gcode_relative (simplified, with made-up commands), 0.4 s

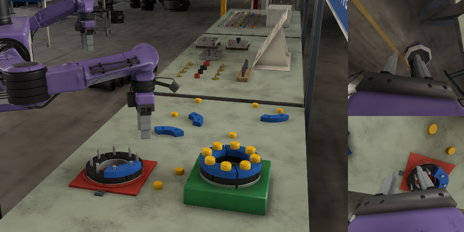R 432 -371 99, -1 -1 -100, -8 -100 1, 56. L 350 421 182, 0 0 -100, 26 -97 0, 44. Base. Camera 198 -1514 595, 25 90 -36, 96 -27 0

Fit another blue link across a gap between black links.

T1 G91 G1 X52.7 Y74.6 Z-2.6 A0.0 B-0.4 C-12.0 S56.3
